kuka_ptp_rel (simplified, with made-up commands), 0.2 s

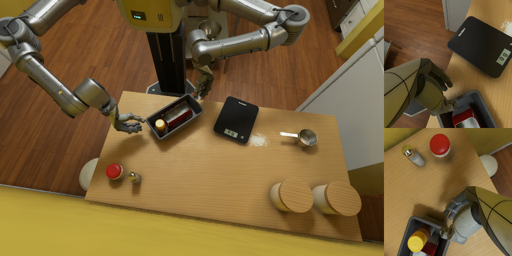R joints 80 40 -81 82 -82 59 -64, 614 48 93, -24 79 -57, 43 -44 -79, 27, tips 15 29 134, 25 72 135, 6 73 135, -11 73 131. L joints 55 79 -58 137 -106 90 34, 426 283 96, 60 -25 -76, 55 -56 62, 30, tips 15 -28 134, 25 -74 135, 6 -74 135, -11 -74 131. Torso joints 763. Camera 917 312 798, -41 -5 -91, -14 99 0

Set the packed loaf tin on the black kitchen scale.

R: PTP_REL {A1 -0.01, A2 -0.45, A3 -0.15, A4 -0.02, A5 -0.30, A6 -0.22, A7 0.47}
R: GRIP(26.9)
R: SET_thumb({thumb_x -0.1, thumb_y 1.0, thumb_z 0.0})
R: SET_index({index_x 0.0, index_y -1.0, index_z 0.0})
R: SET_ring({ring_x 0.0, ring_y -1.0, ring_z 0.0})
L: PTP_REL {A1 -0.15, A2 -0.58, A3 -0.25, A4 -0.57, A5 -0.53, A6 -0.04, A7 -0.10}
L: GRIP(29.0)
L: SET_thumb({thumb_x 0.2, thumb_y -1.6, thumb_z 0.0})
L: SET_index({index_x 0.0, index_y 1.0, index_z 0.0})
L: SET_middle({middle_x 0.0, middle_y 1.5, middle_z 0.0})
L: SET_ring({ring_x 0.0, ring_y 1.5, ring_z 0.0})
